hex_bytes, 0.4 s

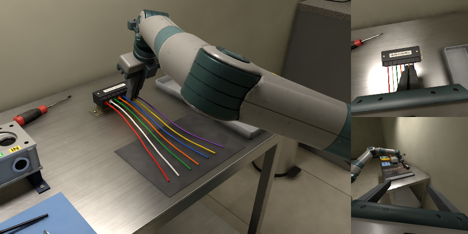R 601 233 1155, -91 32 -26, -24 11 96, 128. L -117 493 866, -28 91 30, 73 0 68, 4. Base. Camera 542, 1 55 84, 100 -3 0

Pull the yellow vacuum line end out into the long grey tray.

7FF8078058008008000008067FF809800800800F18800800800
